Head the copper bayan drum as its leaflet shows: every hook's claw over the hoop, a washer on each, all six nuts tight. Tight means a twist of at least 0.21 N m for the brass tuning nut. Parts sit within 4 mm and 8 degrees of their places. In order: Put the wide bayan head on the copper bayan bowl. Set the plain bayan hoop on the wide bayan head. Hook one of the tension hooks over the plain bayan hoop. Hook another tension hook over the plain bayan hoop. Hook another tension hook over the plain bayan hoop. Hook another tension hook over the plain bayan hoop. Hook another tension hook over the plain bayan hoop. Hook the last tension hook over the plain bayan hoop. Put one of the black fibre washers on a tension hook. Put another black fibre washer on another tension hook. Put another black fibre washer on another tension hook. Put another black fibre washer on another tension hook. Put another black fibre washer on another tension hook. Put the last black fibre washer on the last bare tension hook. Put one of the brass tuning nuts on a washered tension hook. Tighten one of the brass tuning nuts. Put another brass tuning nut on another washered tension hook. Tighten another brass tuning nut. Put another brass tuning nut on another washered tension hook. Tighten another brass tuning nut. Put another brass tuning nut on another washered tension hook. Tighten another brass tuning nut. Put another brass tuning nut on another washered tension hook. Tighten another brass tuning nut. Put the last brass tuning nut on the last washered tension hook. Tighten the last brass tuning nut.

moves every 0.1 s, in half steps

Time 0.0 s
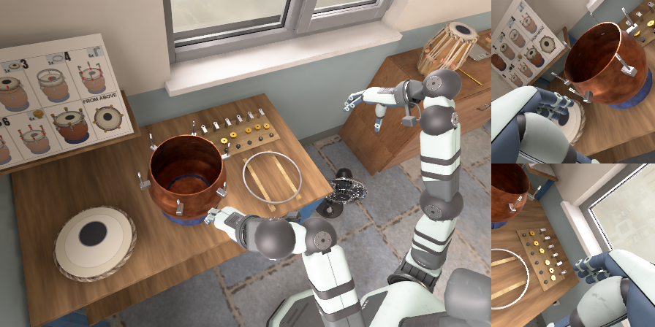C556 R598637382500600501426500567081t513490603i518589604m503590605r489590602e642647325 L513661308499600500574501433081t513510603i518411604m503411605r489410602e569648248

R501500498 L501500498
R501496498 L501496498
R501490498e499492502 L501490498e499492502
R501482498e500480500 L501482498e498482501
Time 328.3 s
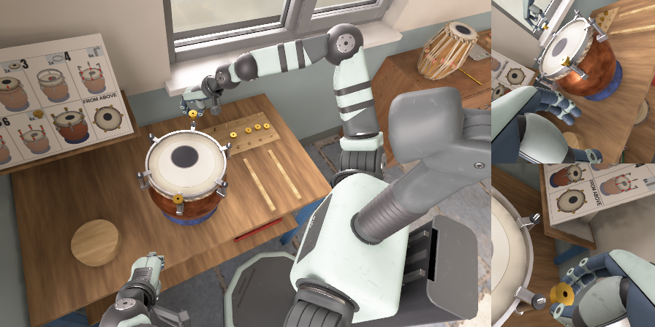C556 R482674406500600501405499530020t513523604i520556605m505555605r491536547e571596398 L474671281502600500509500400043t513488605i520433605m505433605r492466555e506625198

hold
R504500499498500501500
R505502497496500501500
R507504494497500503500
R509506494497500505500
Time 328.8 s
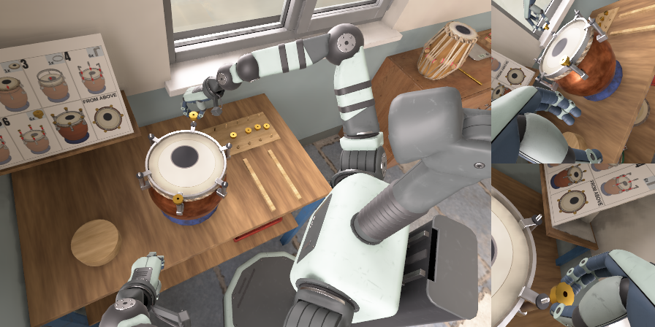C556 R482675405498600499405499530020t513523604i520556605m505555605r491536547e571597399 L474671281502600500509500400043t513488605i520433605m505433605r492466555e506625198

R509506494497500505500
R505506495497500503500
R502506499
R501506502
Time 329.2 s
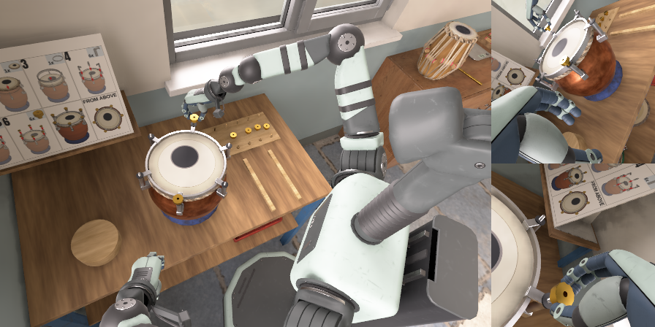C556 R483677404497600497405498530020t513523604i520556605m505555605r491536547e572598400 L474671281502600500509500400043t513488605i520433605m505433605r492466555e506625198

R499504504
R499502504
R501502504
hold
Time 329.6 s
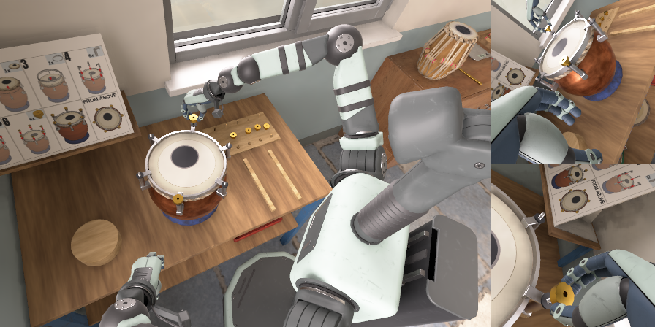C556 R482678405497600497405498530020t513523604i520556605m505555605r491536547e572598400 L474671281502600500509500400043t513488605i520433605m505433605r492466555e506625198

R501502502
R501504502
R502504499
R502504499
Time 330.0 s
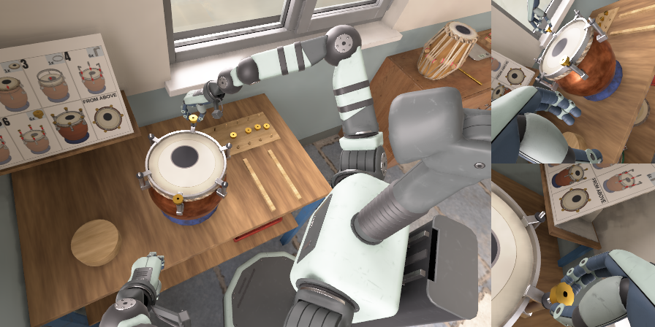C556 R482679405497600497405498530020t513523604i520556605m505554605r491536547e571599401 L474671281502600500509500400043t513488605i520433605m505433605r492466555e506625198

R502506499
R502506501
hold
Rt500512497i499493498m500497499
Rt500511497
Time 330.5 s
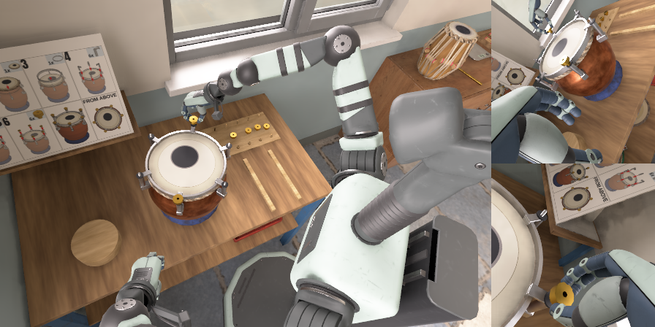C556 R482680405497600497405498530021t513522604i520556605m505554605r491536547e571599401 L474671281502600500509500400043t513488605i520433605m505433605r492466555e506625198

hold
Rt500506499i499497499m500499500
Rt500501500i500501500m500499500
Rt500499500m500501500
Ri500501500
R504500499t500499500i500501500m500502500
Ri500502500m500502500
Rt500497500i500503500m500504500
hold
Rt500498500i500502500m500504500r500499504
